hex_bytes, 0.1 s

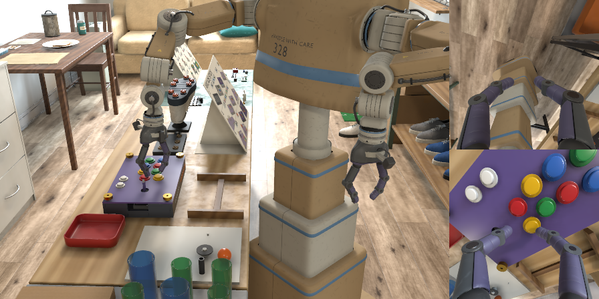R -225 659 1262, -6 100 -5, 67 8 74, 37, tips 0 -27 146, 0 26 146. L 324 587 973, 0 100 0, -95 0 -30, 32, tips 0 24 146, 0 -24 147. Base. Camera 749, -1 43 90, 100 2 0

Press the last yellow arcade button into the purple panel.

7FF7FE83180B8027FDB47800800800800800800800800800800800800BEA800800800800800800800800800
